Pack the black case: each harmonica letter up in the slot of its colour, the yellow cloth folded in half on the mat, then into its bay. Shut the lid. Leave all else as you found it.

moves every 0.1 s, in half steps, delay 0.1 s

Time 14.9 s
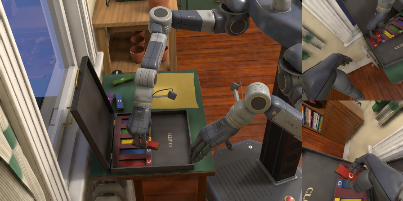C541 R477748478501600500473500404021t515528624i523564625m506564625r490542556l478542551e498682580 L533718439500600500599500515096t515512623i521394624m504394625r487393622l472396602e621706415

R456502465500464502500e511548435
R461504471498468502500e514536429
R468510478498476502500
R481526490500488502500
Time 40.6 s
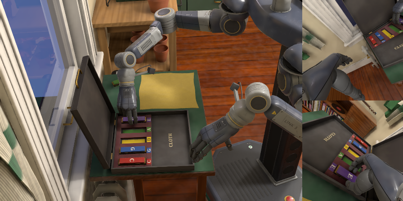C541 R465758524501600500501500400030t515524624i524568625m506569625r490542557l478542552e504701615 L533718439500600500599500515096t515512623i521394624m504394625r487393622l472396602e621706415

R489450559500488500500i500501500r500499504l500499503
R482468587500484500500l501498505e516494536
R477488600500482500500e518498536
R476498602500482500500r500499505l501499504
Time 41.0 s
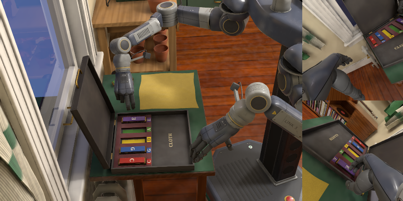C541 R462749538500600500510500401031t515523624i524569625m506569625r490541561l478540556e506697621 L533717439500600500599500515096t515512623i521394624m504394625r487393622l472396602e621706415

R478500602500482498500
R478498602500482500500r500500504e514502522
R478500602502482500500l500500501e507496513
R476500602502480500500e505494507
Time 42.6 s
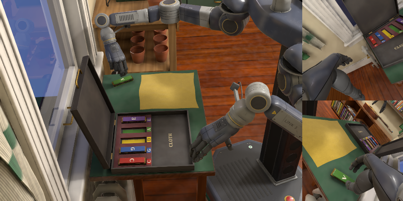C541 R449753594500600500543500410034t515522624i524571625m506571625r490541566l479539559e509696626 L533718440500600500599500515096t515512623i521394624m504394625r487393622l472396602e621706415

R502544500
R502536498
R502526500
R502514500
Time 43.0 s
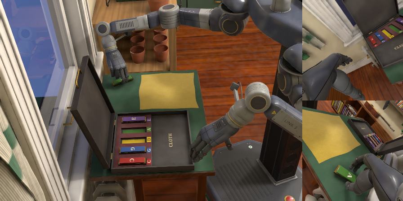C541 R449762594500600500543500410037t515520625i524573625m506573625r490541566l479539559e509702624 L533718440500600500599500515096t515512623i521394624m504394625r487393622l472396602e621706415

R502502500
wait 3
Rt500506499i500497500m500496500
Rt500507499i500496500
Ri500496500m500495500
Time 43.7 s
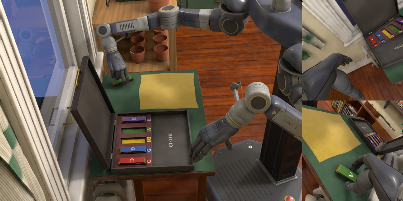C541 R449763594500600500543500410036t515521625i524572625m506572625r490541566l479539559e509703624 L533718440500600500599500515096t515512623i521394624m504394625r487393622l472396602e621706415

Rt500504500i500496500m500495500
Ri500496500
Rt500502500i500496500m500495500
Rt500498500i500496500m500501500
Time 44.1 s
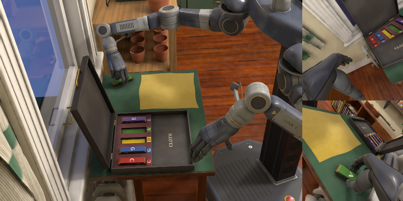C541 R449763594500600500543500410024t515527624i524567625m506567625r490541566l479539559e509703624 L533718440500600500599500515096t515512623i521394624m504394625r487393622l472396602e621706415

Rt500503500i499500500m500499500
Rt501509498i499498499m500497498r500500498l500500499
Rt501515496i499496498m500493497r500500497l501500497
R502494500i499495498
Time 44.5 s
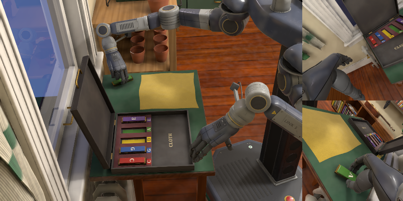C541 R449763594500600500543500410023t515528624i523566625m506566625r490541566l479539559e509702624 L533718440500600500599500515096t515512623i521394624m504394625r487393622l472396602e621706415

R502470500t501513497i499494499m500493498r500500497e496482502
R505442494r500500497l501500498e499468510
R513432473500504500500l500500498e510468521
R522438446500508500500r500500497l500500498e511478523
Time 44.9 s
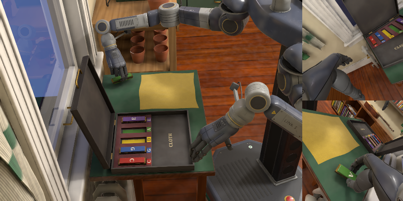C541 R449757593500600500543500410021t516530624i523566625m506565625r490540562l479539556e509699625 L533718440500600500599500515096t515512623i521394624m504394625r487393622l472396602e621706415

R529462423500512500500i500494498l500500498e512492519
R535486407500516500500r500501497l500501498e509508513
R537498402498516500500e505512507
R538500400498516500500e500504500
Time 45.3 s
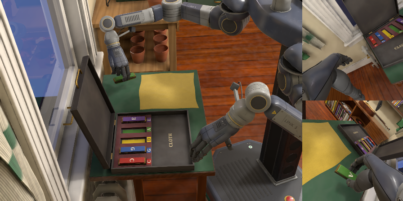C541 R455748578500600501535501406021t515529624i524565625m506565625r491540559l479539553e512697630 L533718440500600500599500515096t515512623i521394624m504394625r487393622l472396602e621706415

R536498399498516500500t500513496r499501498l500501499
R534498399498516500500
R526498398500516500500e483502472
R518498397500516500500r500501499l500501499e476494461
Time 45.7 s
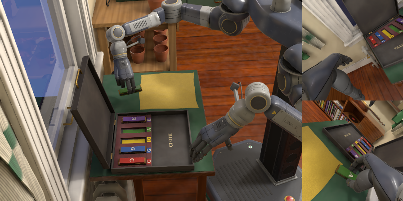C541 R462749555501600500524500403021t515530624i524565625m507565625r490542557l478541552e511698629 L533718439500600500599500515096t515512623i521394624m504394625r487393622l472396602e621706415

R512498397498516500500e471488452
R508500396498516502500 L502500500
R506498396500516502500
R508498398500516500500e473488435
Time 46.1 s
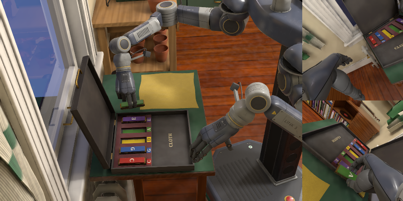C541 R465749532501600500512500401021t515530624i524565625m507565625r490542556l478542551e505696619 L533718439500600500599500515096t515512623i521394624m504394625r487393622l472396602e621706415

R506504412500514500500
R504512430498512502500
R503526460
R504534486
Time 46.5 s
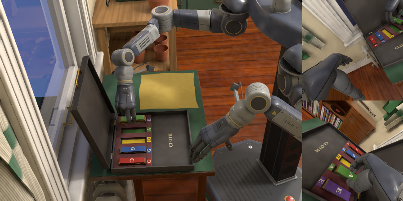C541 R465750512501600500501500400021t515530624i524565625m507565625r490542556l478542551e500695605 L533718439500600500599500515096t515512623i521394624m504394625r487393622l472396602e621706415

R502522500
R502508502
hold
hold
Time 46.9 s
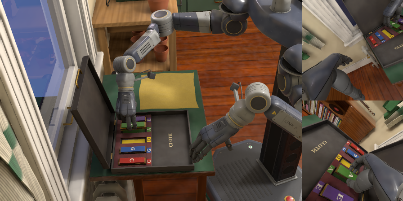C541 R466755510500600500500500400021t515530624i524565625m507565625r490542556l478542551e500698604 L533718439500600500599500515096t515512623i521394624m504394625r487393622l472396602e621706415

R502508504
R502518504e500504498
R502520504
R502514502
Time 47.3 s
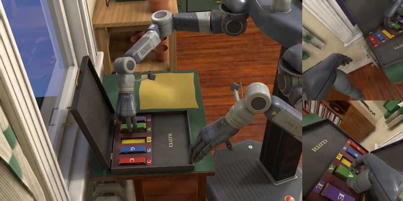C541 R465757511500600500501500400021t515530624i524565625m507565625r490542556l478542551e500699604 L533718439500600500599500515096t515512623i521394624m504394625r487393622l472396602e621706415

R502512502500502500500t502513497r500501500
R502510502
R502506502
hold
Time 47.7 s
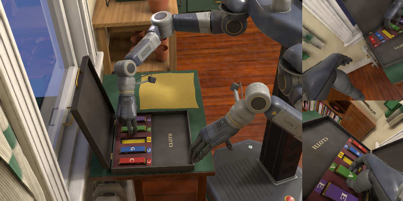C541 R466760511500600500500500400021t515529624i524565625m507565625r490543556l478542551e500700604 L533718439500600500599500515096t515512623i521394624m504394625r487393622l472396602e621706415

hold
hold
hold
R502500502
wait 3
Rt500506498i500497499m500497499 Lt500492501i500508501m500508500r500508500l500506503
Rt500499500i500499500m500499500 Lt500489501i500512501m500512500r500512500l500509505
Rt500498500i500501500m500501500 Lt500488501i500513501m500512500r500512500
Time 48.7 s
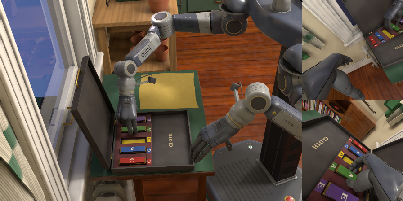C541 R466761511500600500500500400021t516529624i524566625m507566625r490543556l478542551e500700604 L533718439500600500599500515094t515508624i521399625m504398625r488397622l472399604e621706415

Rt500497500i500503500m500503500 Lt500488500i500511500m500512500r500512500l501506503
Rt500497500i500504500m500504500 Lt500488500i500512500m500512500r500512500l501508503
Lt500487500i500511500m500512500r500512500l501510502
Rt500497500i500501500 Lt500487500i500511500m500512500r500512500l500511501
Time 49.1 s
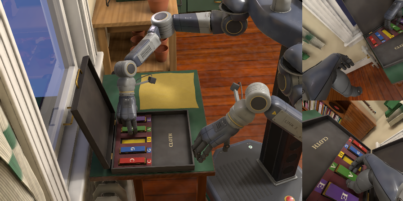C541 R466761511500600500500500400027t516527624i524569625m507569625r490543556l478542551e500700604 L533718439500600500599500515063t515493624i521415626m504414625r488413622l473409608e621706415

Ri500499500 Lt500489500i500512500m500512500r500512500l500512500
Lt500490500i500512500m500512500r500512500l499512500
Rt500498500 Lt500491500i500506500m500507500r500505500l500512500
Lt500496500i500505500m500505500r500505500l500505500
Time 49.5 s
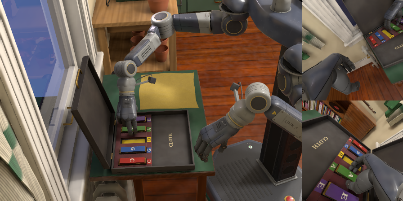C541 R466761511500600500500500400029t515525624i524569625m507569625r490543556l478542551e500700604 L533718439500600500599500515035t515479624i521429626m504428625r488428622l472424609e621706415

Lt500497500m500503500r500503500l500504500
Lt500498499i500503499m500501499
Lt501487497i500508498m500504499r500502500
R502484502t501500501 L500498516t500497500i500502500m500501500
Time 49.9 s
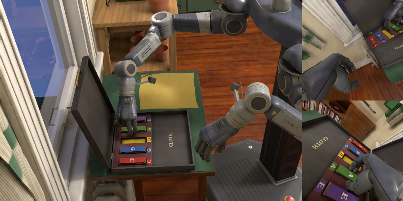C541 R466761511500600500500500400030t515524624i524568625m507569625r490543556l478542551e500700604 L533718439500600500599500515027t515475624i521433625m504432625r488431622l472430609e621706415

R502458504 L499500540t501490498i500505499m500503500
R504438515500504500500t500500501r500498503l501498502 L497500566t499505502i500496501m500499501
R512434536500514500500t499500500i500501500r500497504l501498503e507454541 L496498588e447472488
R518444556500524500500r500498507l501498506e519450567 L494498602e429460488
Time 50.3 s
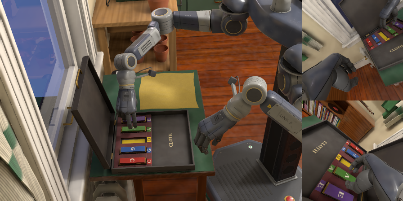C541 R466751513500600500497500400031t516523625i524568625m507570625r490542557l478541552e500697606 L532718449500600500599500515019t516469624i521436625m504434625r488432622l472430609e617704414

R524456573500530500500l500499505e529452580 L494500606t500503500e412458492
R527462580500534500500r500499503l500499503e539454583 L494500606e400452499
R527462582500536500500r500500502l500500502e546452578 L494500604
R527462584500536498500r500500502l500500502e552450572 L494500602
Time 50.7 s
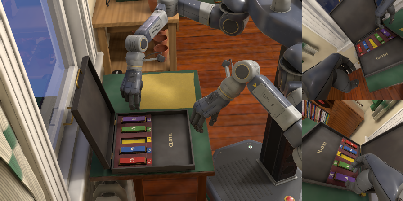C541 R471742529500600500474500404031t515523625i524569625m507570625r490540563l479539557e507685623 L531718472500600499599500515025t515473624i521433625m504433626r488432622l472430609e599695413

R529464584500534498500r500500502e559456569 L495500600502498500500
R529464582500534500500r500500502e563478568 L496500586
R527462582500536500500e567484564 L499500562e429464536
R529462582500536498500e570490558 L500500534e465470524
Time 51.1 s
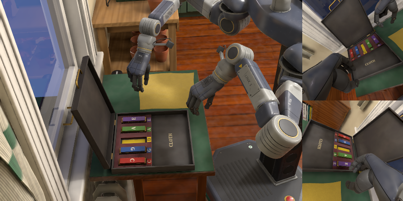C541 R477734547500600500449499414031t515523625i524569625m507570625r490540566l478539559e520677639 L530718492500600500599500516025t515474624i521433625m504433626r488432622l472430609e574684420

R529462580500534500500e573496553 L501498512
R527462580500534500500e577490547
R527464580502536498500 L502500498500500500500
R527466578502534498500e579486533
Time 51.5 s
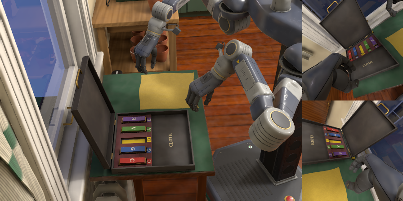C541 R483726565500600499428499431031t515523625i524569625m507570625r490540566l478539559e538674651 L529718495500600500599500516025t515474624i521433625m504433626r488432622l472430609e569680423

R528466574500532500500e575512531
R523472563500526500500 L502498500
R515480542500518498500
R507488523502510498500
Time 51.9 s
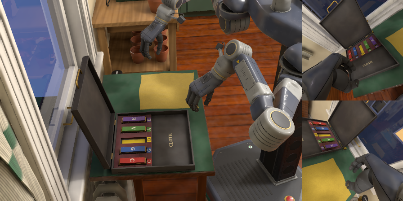C541 R488719580500600499414499449031t515523625i524569625m507570625r490540566l478539559e555674658 L530718495500600500599500516025t515474624i521433625m504433626r488432622l472430609e569680423

hold
R502498500500500500500
hold
hold
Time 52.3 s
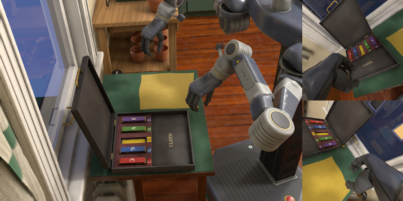C541 R489718582500600500413500451031t515523625i524569625m507570625r490540566l478539559e557674658 L529718495500600500599500516025t515474624i521433625m504433626r488432622l472430609e569680423

hold
R502500498
L502500498
hold
R502498498 L504500498
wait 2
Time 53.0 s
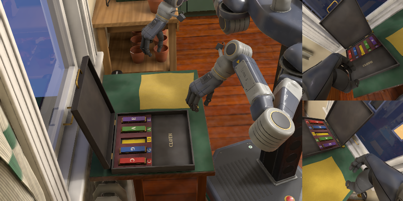C541 R489718581500600500413500451031t515523625i524569625m507570625r490540566l478539559e557674658 L530718495500600500599500516025t515474624i521433625m504433626r488432622l472430609e569680423

hold
Re490520501
Re484538502
Re482546502
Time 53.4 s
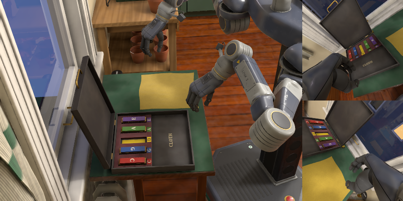C541 R489718581500600500413500451031t515523625i524569625m507570625r490540566l478539559e557675659 L530718495500600500599500516025t515474624i521433625m504433626r488432622l472430609e569680422

hold
hold
hold
B501501501
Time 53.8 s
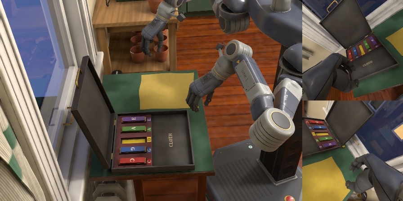C541 R489718581500600500413500451031t515523625i524569625m507570625r490540566l478539559e555681659 L530718495500600500599500516025t515474624i521433625m504433626r488432622l472430609e569680423

B506506511
B515515528
B523525545
B528531553
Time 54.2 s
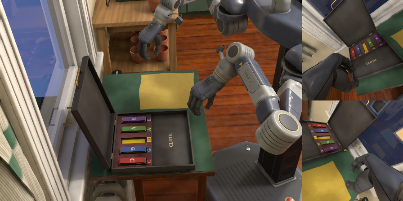C541 R485718570500600499416499446031t515523625i524569625m507570625r490540566l478539559e548681653 L530718486500600499598501522025t515474624i521433625m504433626r488432622l472430609e572680417

B527531552
B522524542
B512513524
hold
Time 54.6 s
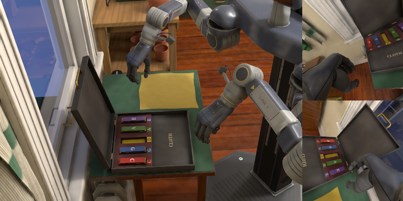C541 R476718534500600501424501435031t515523625i524569625m507570625r490540566l478539559e526681627 L533719458500600501594500535025t515474624i521433625m504433626r488432622l472430609e586680398

hold
hold
hold
hold
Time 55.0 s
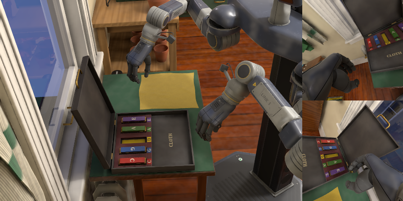C541 R476718537500600499424500435031t515523625i524569625m507570625r490540566l478539559e525681626 L534718460500600500594500535025t515474624i521433625m504433626r488432622l472430609e586680397

hold
hold
hold
hold
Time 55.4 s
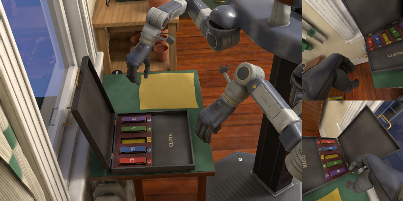C541 R476718536500600500424500435031t515523625i524569625m507570625r490540566l478539559e525681625 L533718459500600500593500535025t515474624i521433625m504433626r488432622l472430609e587680396

hold
Rt500498500i500504501m500501500
Rt500485501i500520500m500511500r500499505l501500502
Rt499465497i499540494m499528498r498509529l501500517
